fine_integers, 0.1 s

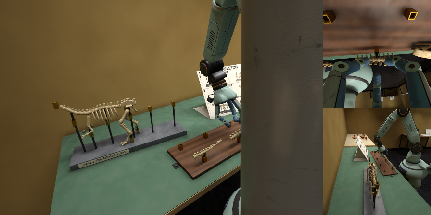R 237 -198 91, -48 -8 -88, -45 -83 32, 38, tips 0 -27 147, 24 14 146, -23 14 146. Base. Camera -91 310 408, 82 -43 -39, -50 -86 -9
23731,-19792,9150,27402,-7898,-6620,3823,0,-2697,14672,2360,1379,14627,-2333,1368,14630,0,0,0

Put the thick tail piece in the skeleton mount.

23035,-19862,8050,27399,-7895,-6619,3779,0,-2682,14671,2363,1386,14622,-2341,1368,14626,-1,-6,0
